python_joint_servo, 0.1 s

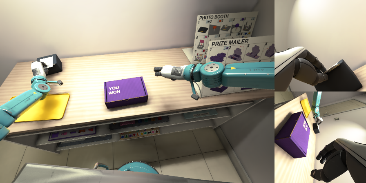R joints 101 44 -120 106 -14 -8 63, 556 -86 151, 60 20 -77, 6 95 29, 30, tips 15 25 125, 21 69 125, 4 69 125. L joints 39 48 -44 50 -71 -37 145, 635 612 81, 72 40 -57, -45 -36 -82, 3, tips 15 -37 125, 21 -54 126, 4 -56 126. Torso joints 278. Base. Head 5 54. Camera 152 6 563, 58 5 -81, 8 -100 0
right.servo_j([1.760, 0.771, -2.091, 1.850, -0.249, -0.132, 1.092])
right.gripper.move(0.030)
right.move_thumb(0.015, 0.025, 0.125)
right.move_index(0.021, 0.069, 0.125)
right.move_middle(0.004, 0.069, 0.125)
left.servo_j([0.677, 0.832, -0.760, 0.869, -1.247, -0.637, 2.536])
left.gripper.move(0.003)
left.move_thumb(0.015, -0.037, 0.125)
left.move_index(0.021, -0.054, 0.126)
left.move_middle(0.004, -0.056, 0.126)
torso.move(0.278)
base.move(0.000, 0.000, 0.000)
head.move(0.079, 0.948)

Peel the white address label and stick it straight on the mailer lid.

right.servo_j([1.761, 0.769, -2.091, 1.848, -0.248, -0.132, 1.092])
right.move_thumb(0.015, 0.024, 0.125)
right.move_index(0.021, 0.070, 0.125)
right.move_middle(0.004, 0.070, 0.126)
left.servo_j([0.681, 0.828, -0.762, 0.859, -1.252, -0.634, 2.542])
left.gripper.move(0.000)
left.move_thumb(0.015, -0.050, 0.122)
left.move_index(0.020, -0.051, 0.124)
left.move_middle(0.004, -0.051, 0.124)
head.move(0.078, 0.949)
